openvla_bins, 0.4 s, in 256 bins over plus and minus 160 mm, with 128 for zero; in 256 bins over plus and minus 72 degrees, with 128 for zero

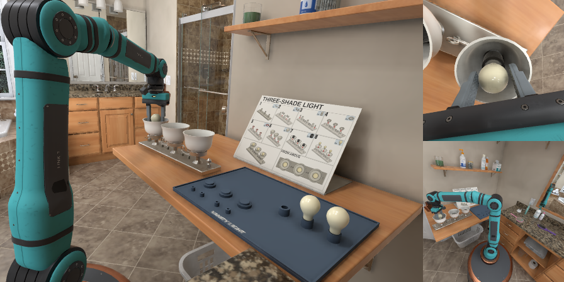R -250 -96 1155, -5 96 26, -98 -9 15, 53. Base. Camera 1156, 5 -96 -26

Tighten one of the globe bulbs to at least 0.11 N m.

128 128 128 132 46 106 122 128 128 128
